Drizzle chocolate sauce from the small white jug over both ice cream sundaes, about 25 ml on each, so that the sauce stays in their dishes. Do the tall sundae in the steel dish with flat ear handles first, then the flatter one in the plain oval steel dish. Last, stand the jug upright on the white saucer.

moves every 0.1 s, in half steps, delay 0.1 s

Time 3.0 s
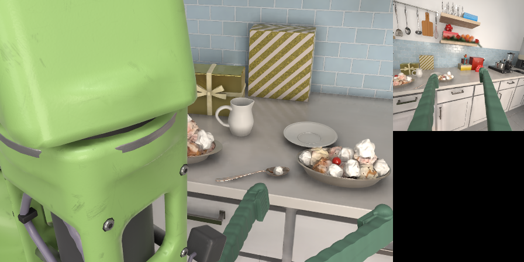C528 R534586368562507578577479440140e481484305

hold
R503502514499496503500
R506504536498492505500
R509508567496486508500
R510512592493480511500
R509516603492476513500
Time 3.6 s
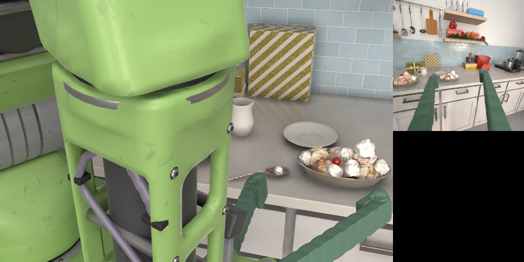C528 R535587379555512583583481447140e486482311

R506518606492476513500
R504518605492478513500
R502518606492480513500
R502520606491480512500
R501522604491480512500
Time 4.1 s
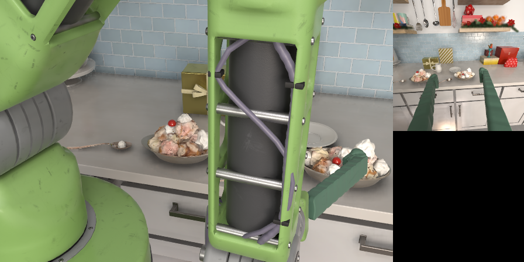C528 R537592409533524591594489469140e500477335

R500524602491482512500
R498524603491484510500
R499524604493484509500
R501526604493484509500
R503528603491484510500
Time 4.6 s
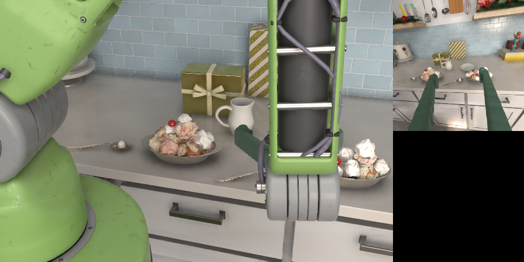C528 R536599438513534593599498487140e509476360

R501526604491486510500
R499528604491486510500
R501530604490486508500
R502530606490488508500
R499530604490488508500
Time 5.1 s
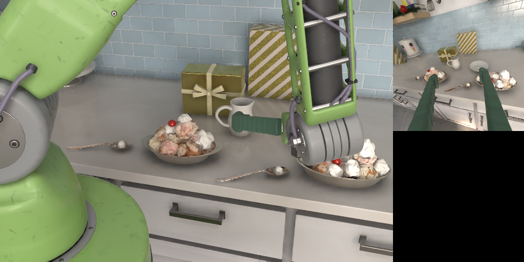C528 R537607467495543590600507503140e512479384

R498532603490488508500
R498532603490488508500
R499532604490490508500
R497536603489490506500
R494536602489488506500
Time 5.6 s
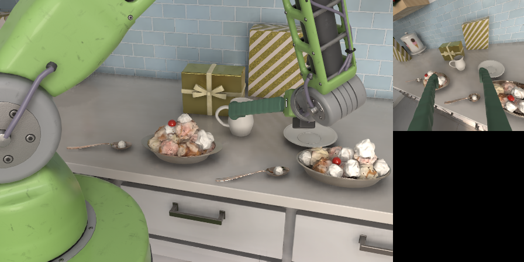C528 R535617499478551583597517516140e513490410

R494536602487488507500
R495534593487490507500
R492530579489492506500
R494522560493494505500
R498514541494496502500
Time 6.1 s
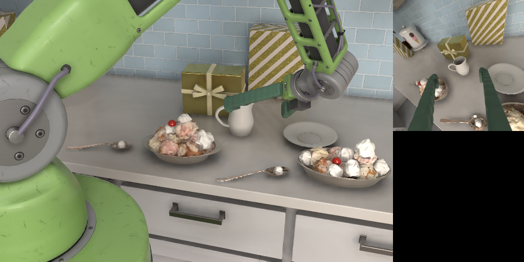C528 R533625521466557574594525524140e513500424

R500508523
hold
hold
hold
R499502503
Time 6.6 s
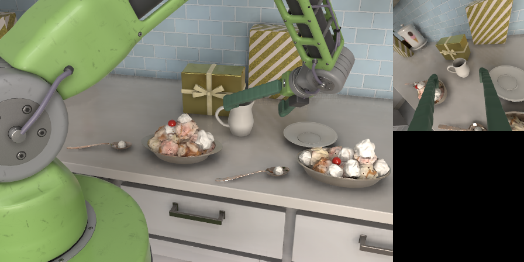C528 R533626525465559573593526524140e512504428

R490512514
R479526531
R471540549500502500500
R467548561500504500500
R468546560
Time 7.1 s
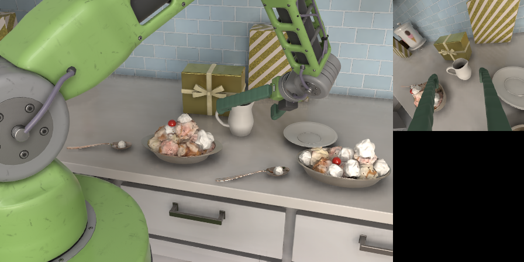C528 R528633534465559573594526524140e511508433

R472542552
R479536543
R483528536502502499464
R488518526
R493512515
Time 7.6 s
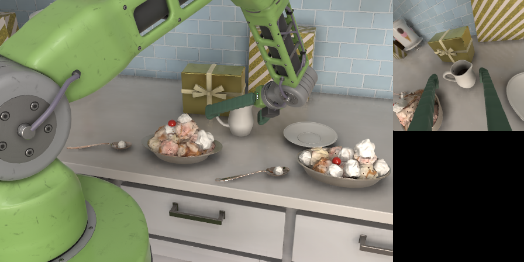C528 R521643547466559573594526523140e508519442

R498506507
hold
hold
hold
hold
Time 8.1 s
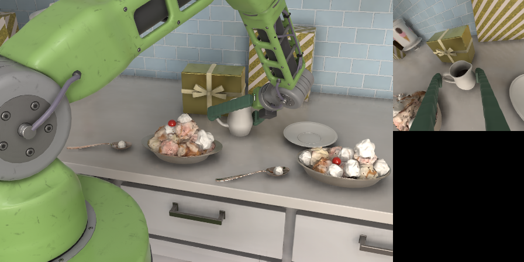C528 R521644548466558574594526523116e507520444

hold
hold
R499476498
R497450497
R492420494
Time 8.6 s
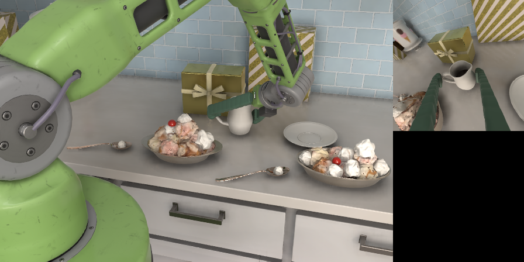C528 R521641548466558574594526522115e507519443

R481402490
R471398483498500501500
R458402477498502501500
R445414471500504500500
R434428464501506504500
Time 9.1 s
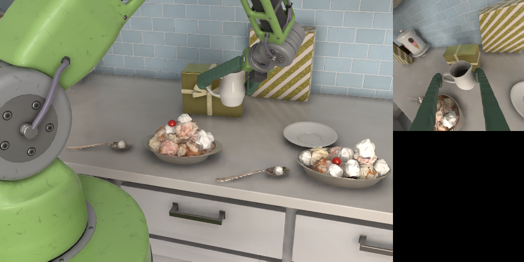C528 R513616543469559574595525520115e498496437

R428442458498508513500
R425454457495508523500
R433468462496508531500
R444480467496508536500
R456488471496506537500
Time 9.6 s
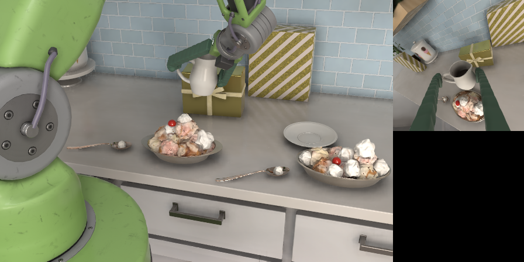C528 R494603532466555576590543510115e487479428

R461492474498504537500
R463494475499504539500
R469498477496504537500
R474500480498502537500
R476500481498500537500
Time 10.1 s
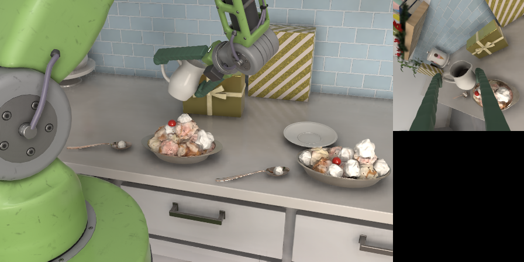C528 R484602525452542577570572504115e491481428

R479502482498500537500
R482502485498500537500
R485502488499500532500
R490502491501500525500
R495502493500500519500
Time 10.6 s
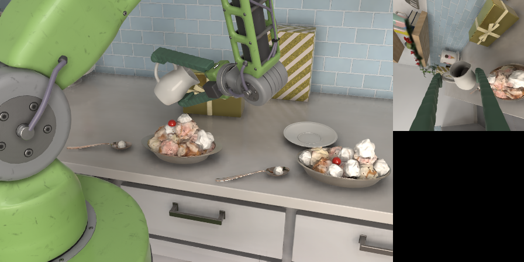C528 R478603521441526576542591503115e499492431

R497500497500500513500
R499500498
hold
R499498498498500501500
hold
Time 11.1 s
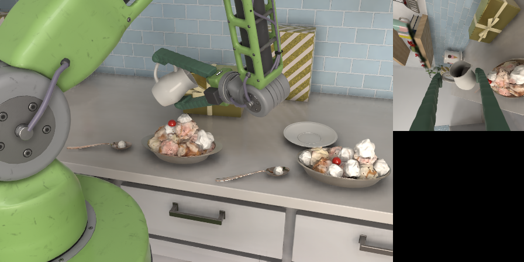C528 R478603521439521576535594502115e502496433

hold
R500496500501500510500
R503496501500500519500
R504498501499502522500
R502496499500502517500
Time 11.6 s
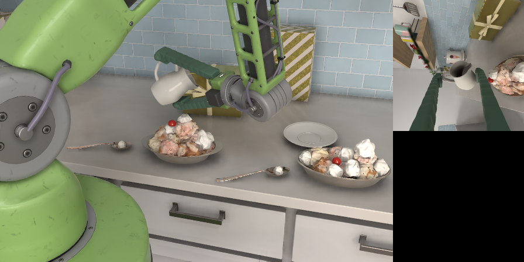C528 R478603521437514576524597502115e505501434

R501496497499500509500
R502498499499500504500
R503498501
R503498501501500502500
hold
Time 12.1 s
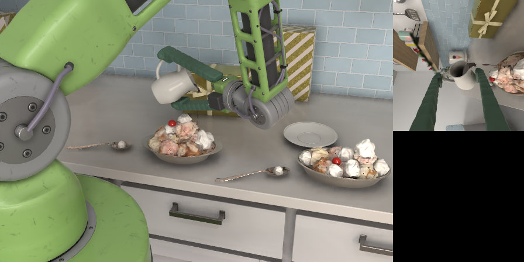C528 R479602521437511577519598501115e506503434

R502498499501500502500
hold
R501500497499500503500
hold
R502498499501500502500
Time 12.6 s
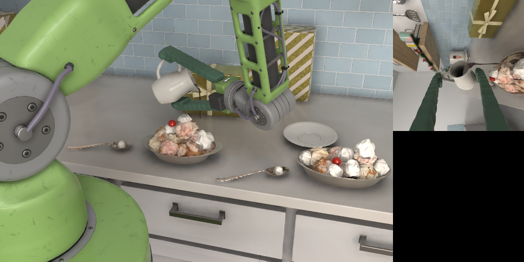C528 R479602521436510576517598501115e506503434

R502498499501500502500
R502498499499500503500
R502498499
R502498499501500502500
R502498499
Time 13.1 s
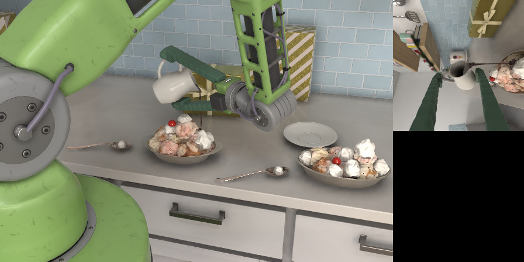C528 R480602521436510576516599501115e507504434

R502498499501500504500
R502498499
hold
R502498499499500503500
R502498499
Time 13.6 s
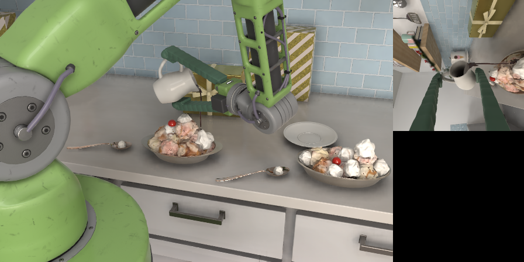C528 R480602521436508576514599501115e508505434

hold
R502498499501500502500
R502498499
R502500499
R502500499
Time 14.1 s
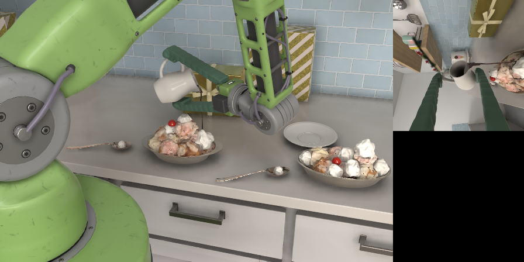C528 R481602520436507576512599501115e508506434

hold
R499500498499500492500
R497500499501500485500
R496500499500500483500
R496500499501500485500
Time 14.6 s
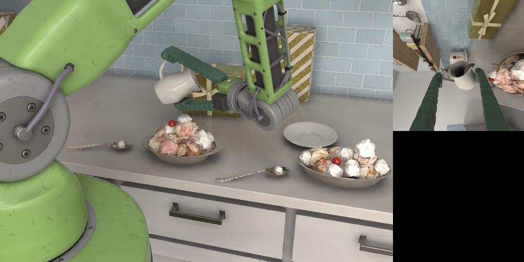C528 R480602520437511577520598502115e507504434

hold
hold
hold
hold
hold
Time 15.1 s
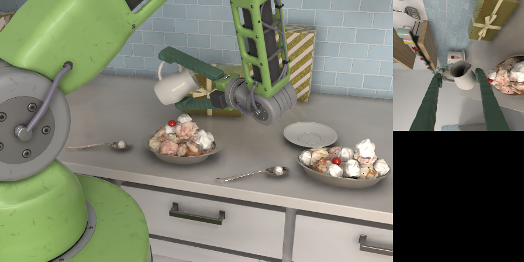C528 R480602520437514576525597502115e506501433

hold
hold
hold
hold
hold
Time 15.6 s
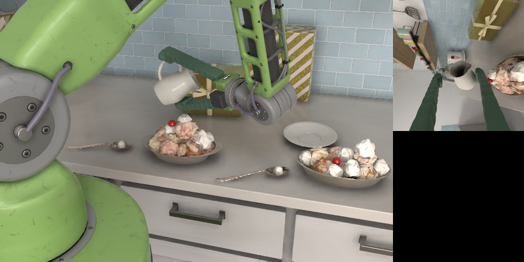C528 R480602520437514577525597502115e506501433

hold
hold
hold
hold
hold
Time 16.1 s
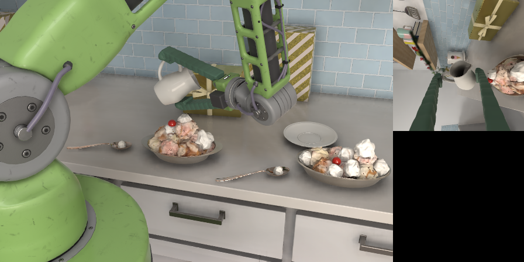C528 R480602520437514577525597502115e506501433

hold
hold
hold
hold
hold
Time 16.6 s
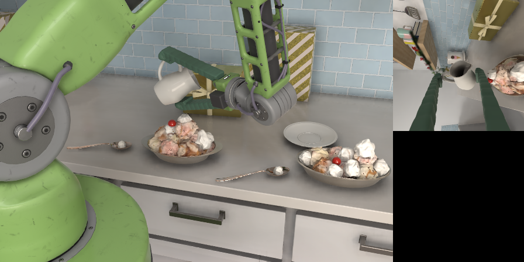C528 R480602520437514577525597502115e506501433

hold
hold
hold
hold
hold
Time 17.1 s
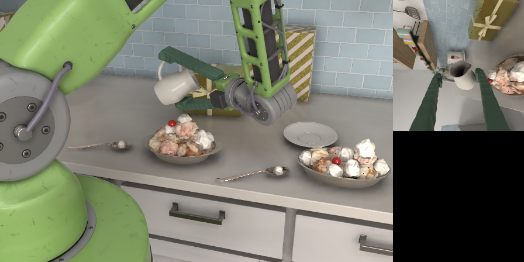C528 R480602520437514577525597502115e506501433

hold
hold
hold
hold
hold
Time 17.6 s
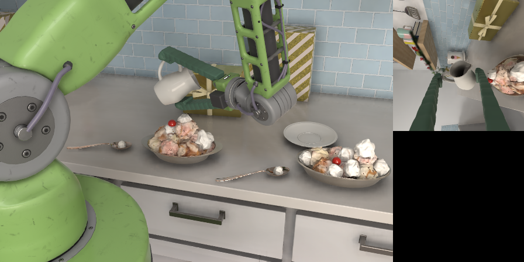C528 R480602520437514577525597502115e506501433

hold
hold
hold
hold
hold
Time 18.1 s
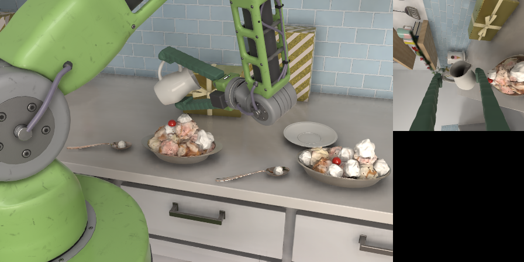C528 R480602520437514577525597502115e506501433

hold
R500498500499500492500
R498498501500500483500
R497496499501500472500
R501494496502500465500
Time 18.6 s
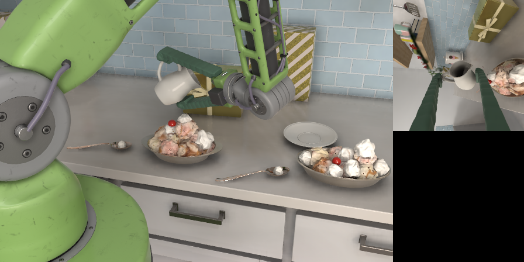C528 R480602520439520577533594502115e504498432

R507492495502498463500
R513492495502498463500
R520492495502500463500
R524492491500502464500
R533492490500506464500
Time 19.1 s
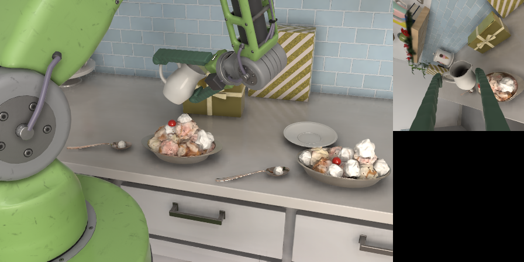C528 R483601519450539577564576504115e495484426

R541494490500508464500
R551496488499512467500
R564496488499516467500
R576498486497520469500
R588500484498524475500
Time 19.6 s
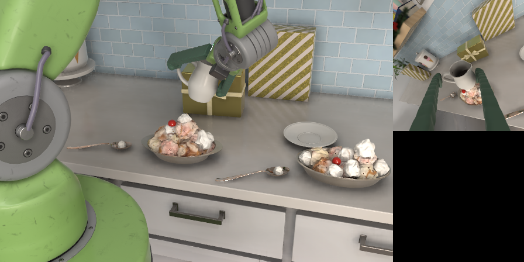C528 R498600516474552581586551495115e487472418

R598504482496528484500
R604508482497530492500
R606510481501530502500
R604510482504528511500
R600512481509526518500
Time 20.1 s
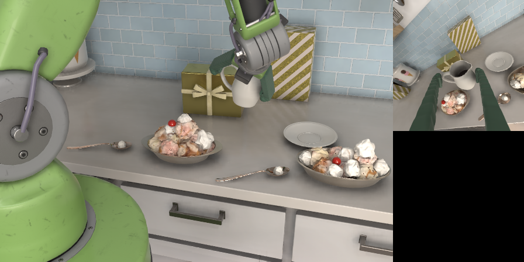C528 R525602511500554584585545471115e489471414

R591512482511524524500
R579512484514520527500
R567510487516516528500
R559508485517512530500
R550508486518508532500
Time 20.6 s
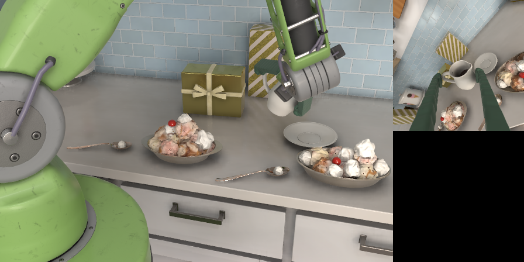C528 R548606507503544590564568465115e505482411

R542506487520506531500
R536506489520504531500
R528506490520502531500
R523504492519500529500
R517502494518502526500
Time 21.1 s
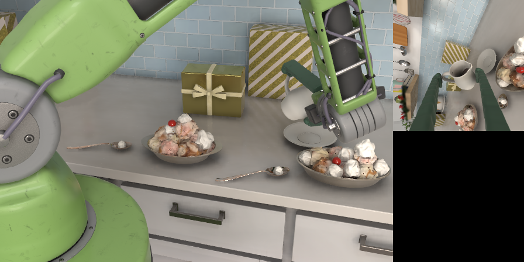C528 R558608504494527596538590477115e521498407

R511502496514502522500
R506500498510502516500
R504500499508500510500
R501498497504500505500
hold
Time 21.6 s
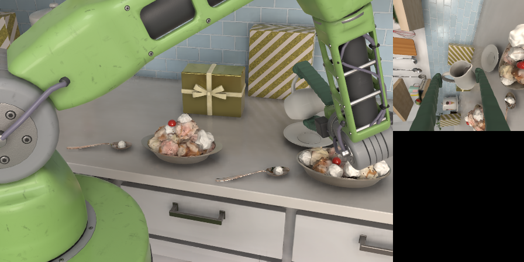C528 R561608503491515598523597487115e527509406

hold
hold
R502498499505500509500
R501496497510500516500
R503496497510500516500
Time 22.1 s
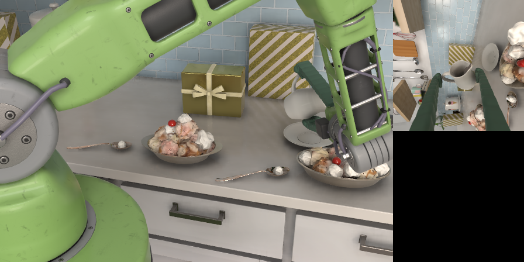C528 R561608503490513599518598489115e528510406

R503496497508500512500
R504498499505500507500
R504498499503502503500
R502498499
R502498499501500502500
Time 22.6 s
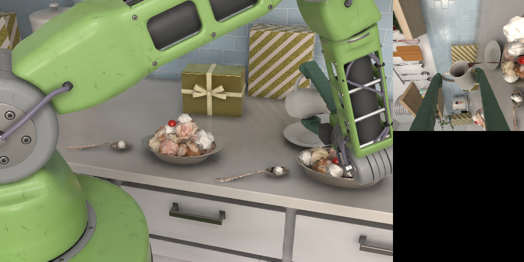C528 R562608502490506599511599495115e530515405

R502498499
R504498499501500502500
R501496497501500504500
R501498497
R504498499503500501500
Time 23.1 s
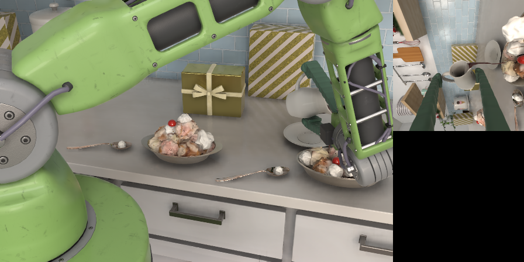C528 R563607502490506599508600495115e531516405

R504498499503500501500
R504496499
R504496499501500502500
R504498499
R504498499501500502500
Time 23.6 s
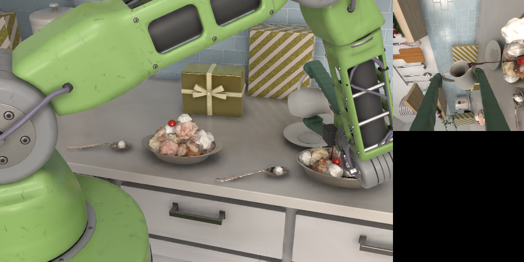C528 R564607501490504599507600496115e531517405

hold
R503498497503500501500
R504498499503500503500
R504498499
R504498499501500502500
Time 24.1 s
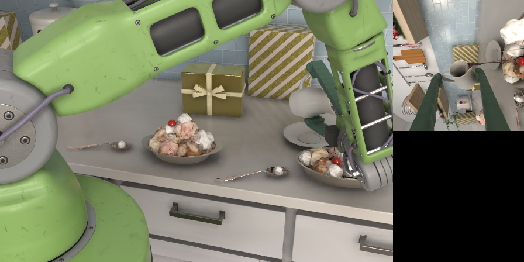C528 R565607501489503599505600498115e532519404

R503498497
R503498497501500502500
R504498499
hold
R502498499
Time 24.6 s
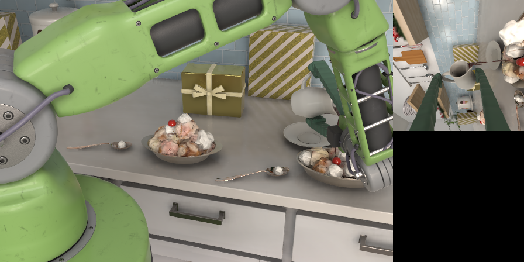C528 R566607501489502599504600498115e532519404

R504498499
hold
R500500500498500494500
R498500501493500487500
R496498501491500486500
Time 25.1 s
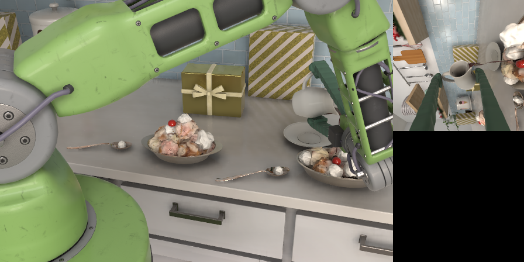C528 R566607501489504599507600497115e532519404

R496498501492500488500
R498498501495500491500
hold
hold
hold
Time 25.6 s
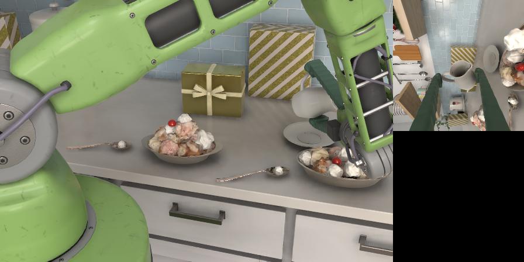C528 R566607501490510599515599492115e530514404

hold
hold
hold
hold
hold
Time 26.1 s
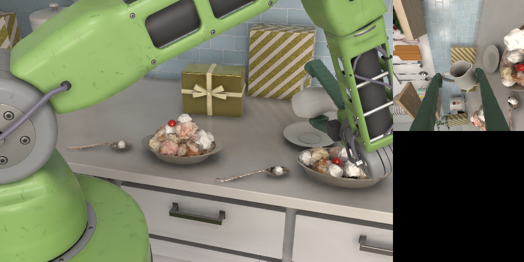C528 R566607501490510599515599492115e530514404

hold
R498498501495500493500
R497498503491500486500
R495496504486500479500
R494496506484500472500
